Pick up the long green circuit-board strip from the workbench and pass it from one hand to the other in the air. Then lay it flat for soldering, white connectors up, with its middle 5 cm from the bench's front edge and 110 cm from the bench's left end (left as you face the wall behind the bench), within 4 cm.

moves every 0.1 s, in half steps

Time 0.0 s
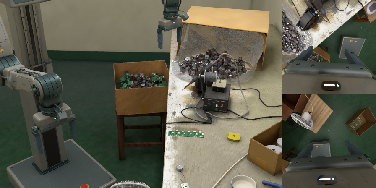C530 R425685486500600500422500437110e369648555 L531665651500600500422500437110e512570731

R497498500 L497496502
R503498500500496497500 L498496494500498500500
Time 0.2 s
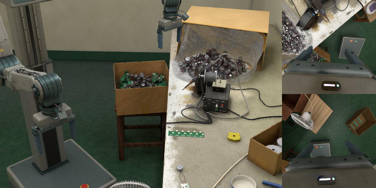C530 R425685486500600500422500437110e369648555 L531665651500600500422500437110e512570731

R513498500502488493494 L497498480500494500494
R527498502504480489500 L496500458500488500500
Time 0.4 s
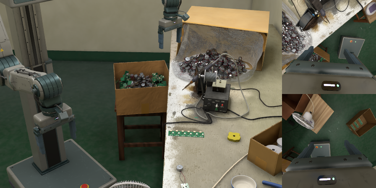C530 R426685486501600500423501436104e370648555 L531665650500600500423500436104e510577732

R538498501505470486495 L496500438500484500495
R550498503507464482500 L497502420499482498500
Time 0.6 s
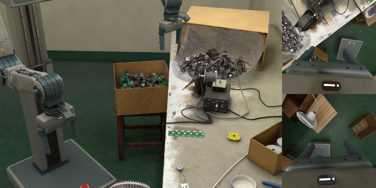C530 R430684486505600502431506428099e371647554 L531666644499600500427499432099e504594731

R556498501507460480495 L499504406500478497495
R558498501506460478500 L501508397502476499500
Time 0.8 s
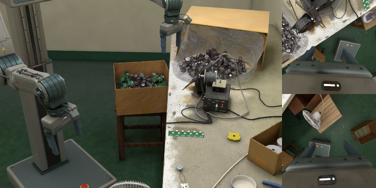C530 R434685487509599505437510423094e372646553 L531666639500600499430499429094e498611723

R560496503505460476496 L501508394500476500495
R559494506505460476500 L500510396500476500500
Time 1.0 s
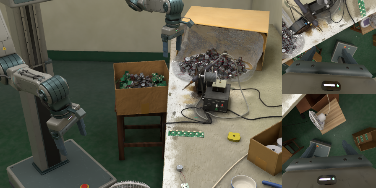C530 R440685487516598509450516415090e374645552 L532667627500600500436499423089e494626711

R560490510504460475495 L502512399500476500495
R561486512502460473500 L505516399500476500500
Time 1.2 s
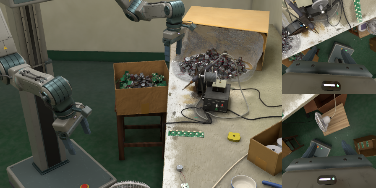C530 R445684487522597512462520410085e376644550 L532669619499600500442499419084e490635699

R564484515502460473496 L506516398500476500496
R566482515501460472500 L506518398500476497500
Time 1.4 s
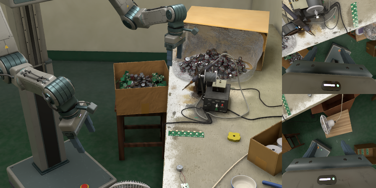C530 R451683489528595516475523406081e378643549 L533670610499600500448499415080e487641686

R568482517501462472495 L509520398500476497495
R567480520500462470500 L511522402500476497500
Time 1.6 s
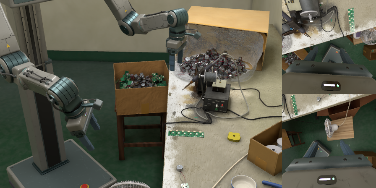C530 R455682490532593519484525404076e380642549 L534672604500600500452500412075e484645675

R568476521500464470496 L514524402500476500495
R570474523499464468500 L515526404500478500500
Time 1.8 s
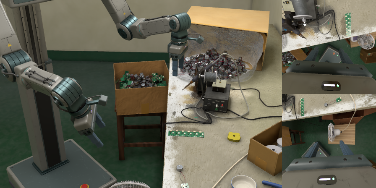C530 R463680492539589523500526403072e382640548 L536675594500600500460500408070e483647664

R570472527498466467495 L515528404500478500496
R572470529498466467500 L517528405499478498500
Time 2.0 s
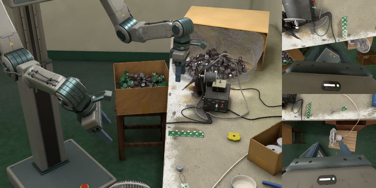C530 R469678494545585527512524404067e385639547 L537677585499600500466500406066e481647655

R573466531498466467495 L518530404499478498496
R573464531497468465500 L519532406499478498500
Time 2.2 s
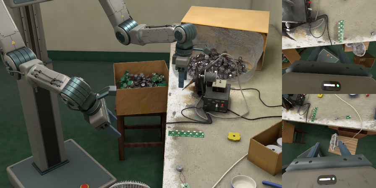C530 R475675496549581531524522405062e387637547 L539680577499600500472500404062e481646646

R573460535495468464496 L521532407499478498497
R575460537495470464500 L518530414499480498500
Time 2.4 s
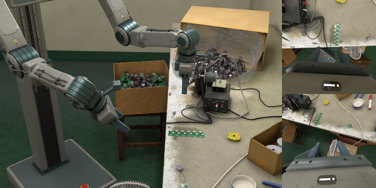C530 R482672499555576535535518408058e390636547 L541683569499600500478500402059e481644638

R574456539494470465495 L517528425499482498500
R571454539494472465500 L513522440499486498500
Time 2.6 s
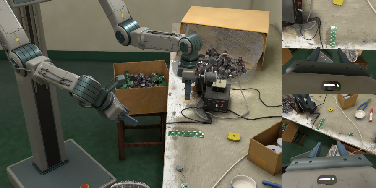C530 R488669502559571539544512411053e393634547 L543686563500600500483500401059e482641632

R567454540494474465500 L511516454499490498500
R558460534494480469500 L506508471499492498500
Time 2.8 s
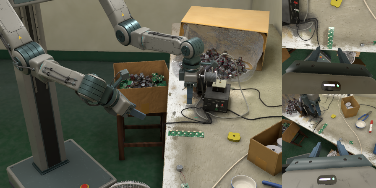C530 R494665505563565542551506414053e396632547 L544688559500600500486500401059e482639628

R545466527496484475500 L501502484500496500497
R527478520498490484500 L498498494500498500497
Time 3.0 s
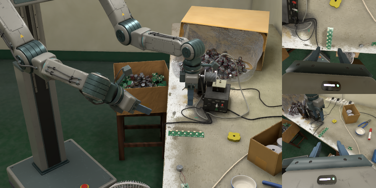C530 R498663508565562545556502417053e398631548 L544688558500600500488500401059e483638626

R512486509 L497496500500500500497
L498496501499500498497
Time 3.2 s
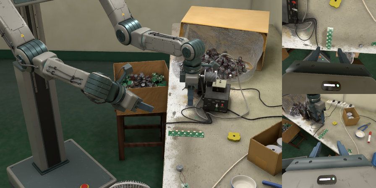C530 R499662508566560545557500418053e398630548 L544688558500600500488500401058e483638625

L498496501499500498497
hold
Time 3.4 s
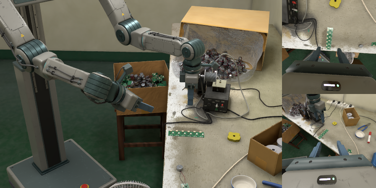C530 R499662508566560545557500418053e398630548 L544688558500600500488500401056e483638626

hold
L497498502
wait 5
R496494501 L497494500
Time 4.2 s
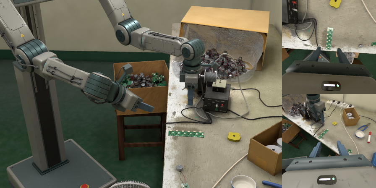C530 R499662508566560545557500418053e398630548 L544688558500600500488500401056e482638626

R494494502 L496494501
hold
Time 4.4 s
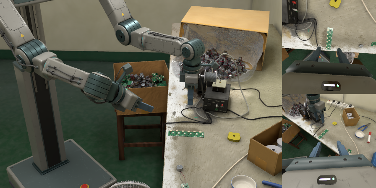C530 R499662508566560545557500418053e398631548 L544688558500600500488500401056e482638626

hold
hold
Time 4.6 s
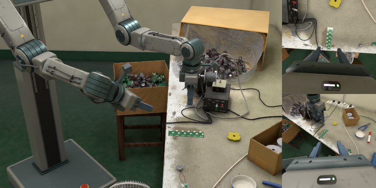C530 R499662508566560545557500418053e398631548 L544688558500600500488500401056e482638626

hold
R498500501 L498500501
R498508501e504506495 L498508501e504506495
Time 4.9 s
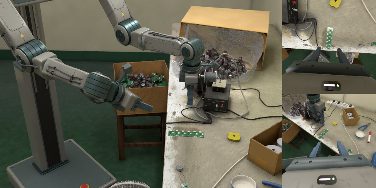C530 R499662508566560545557500418053e398631548 L544688558500600500488500401056e482638626

R498522501e504522495 L498522501e504522495
R498538501e504538495 L498538501e504538495
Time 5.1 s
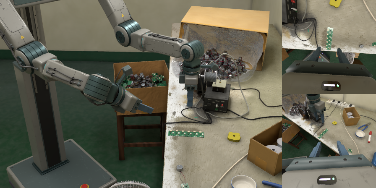C530 R499664508566560545557500418053e398632548 L544690558500600500488500401056e482640626

R498552501e501546494 L498552501e504546495
R497562500e501548494 L498562501e502548493
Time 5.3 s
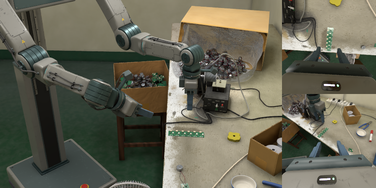C530 R499669508566560545557500418053e398636548 L544695558500600500488500401056e482644626

R497560500e501548494 L498558501e502548493
R496554501e501548494 L497554500e502548493
